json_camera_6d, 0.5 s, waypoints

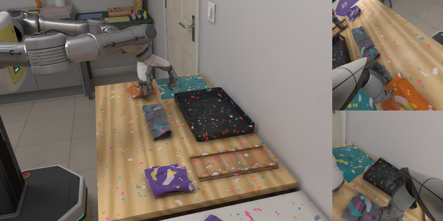R -23 -100 1159, -1 84 54, 98 -11 19, 59, tips 12 13 134, 25 89 136, 6 89 136, -11 89 131. L -115 -104 1374, -9 53 85, -20 -84 50, 26, tips 15 -30 134, 25 -72 135, 7 -72 135, -11 -72 132. Base. Camera 1427, -4 -87 -49
{"right": {"position": [-0.023, -0.100, 1.159], "rotation": [-0.216, -0.534, 0.818, 0.976, -0.109, 0.187], "gripper": 0.059, "thumb": [0.012, 0.013, 0.134], "index": [0.025, 0.089, 0.136], "middle": [0.006, 0.089, 0.136], "ring": [-0.011, 0.089, 0.131]}, "left": {"position": [-0.115, -0.104, 1.374], "rotation": [-0.975, 0.129, -0.182, -0.204, -0.841, 0.501], "gripper": 0.026, "thumb": [0.015, -0.030, 0.134], "index": [0.025, -0.072, 0.135], "middle": [0.007, -0.072, 0.135], "ring": [-0.011, -0.072, 0.132]}, "base": [0.000, 0.000, 0.000]}

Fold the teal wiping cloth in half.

{"right": {"position": [-0.023, -0.100, 1.159], "rotation": [-0.216, -0.533, 0.818, 0.976, -0.108, 0.187], "gripper": 0.059, "thumb": [0.013, 0.013, 0.134], "index": [0.025, 0.088, 0.136], "middle": [0.006, 0.089, 0.136], "ring": [-0.011, 0.089, 0.131]}, "left": {"position": [-0.112, -0.112, 1.351], "rotation": [-0.975, 0.122, -0.184, -0.205, -0.809, 0.550], "gripper": 0.034, "thumb": [0.015, -0.026, 0.134], "index": [0.025, -0.075, 0.135], "middle": [0.007, -0.075, 0.135], "ring": [-0.011, -0.076, 0.132]}, "base": [0.000, 0.000, 0.000]}
